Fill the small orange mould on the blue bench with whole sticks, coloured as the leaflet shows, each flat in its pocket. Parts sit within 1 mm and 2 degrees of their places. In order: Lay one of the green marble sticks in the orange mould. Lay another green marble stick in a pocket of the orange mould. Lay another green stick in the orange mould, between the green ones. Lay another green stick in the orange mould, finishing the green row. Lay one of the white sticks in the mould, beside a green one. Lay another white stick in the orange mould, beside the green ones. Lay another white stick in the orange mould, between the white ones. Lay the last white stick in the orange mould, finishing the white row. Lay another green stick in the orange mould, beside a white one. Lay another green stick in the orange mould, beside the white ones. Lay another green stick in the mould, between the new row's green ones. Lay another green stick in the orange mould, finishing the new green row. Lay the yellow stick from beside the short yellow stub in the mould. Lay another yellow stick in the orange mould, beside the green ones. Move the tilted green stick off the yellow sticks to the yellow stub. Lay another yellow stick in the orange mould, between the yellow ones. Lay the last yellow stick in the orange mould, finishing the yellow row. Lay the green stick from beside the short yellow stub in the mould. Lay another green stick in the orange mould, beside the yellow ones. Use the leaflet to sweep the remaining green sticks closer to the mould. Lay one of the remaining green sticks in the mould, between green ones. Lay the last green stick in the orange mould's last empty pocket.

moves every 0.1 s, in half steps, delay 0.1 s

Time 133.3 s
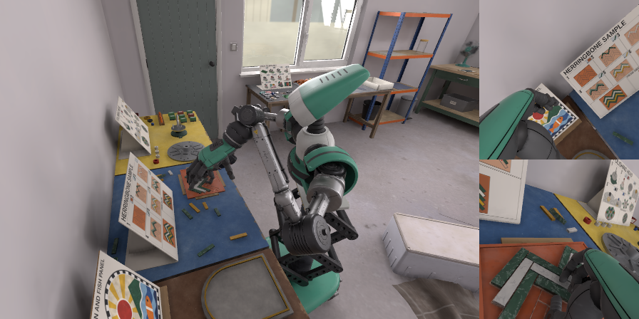C533 R460709507481598489409487540010t518528606i517565608m507543572r490540563l478540555e530636573 L486609387500600500598500521096t515512623i521394624m504394625r487393622l472396602e548623348

Rr500500502l501500502
R501500502496502500500m500500501r500500502e501494502
R499500503l501500502
R496500505496502502500
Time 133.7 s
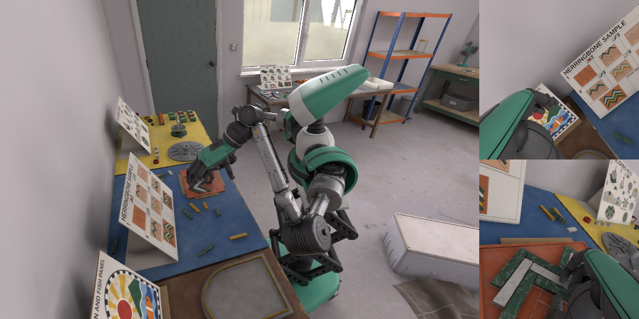C533 R460709507480597487410487541010t517529606i517566607m506543574r490540565l478540558e530636573 L486609387500600500598500521096t515512623i521394624m504394625r487393622l472396602e548623348

R495500503
R492500502500500500500l500499501
R493500499
R494500497
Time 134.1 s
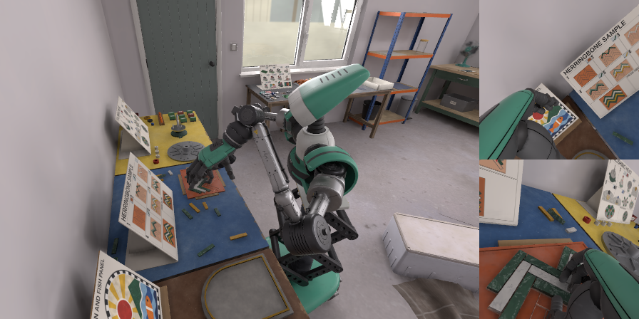C533 R459709507480597487410487542011t517529606i517566607m506543574r490540566l479539559e530635573 L486609387500600500598500521096t515512623i521394624m504394625r487393622l472396602e548623348

R495500496
Rt501500500
R502498499
R510498497
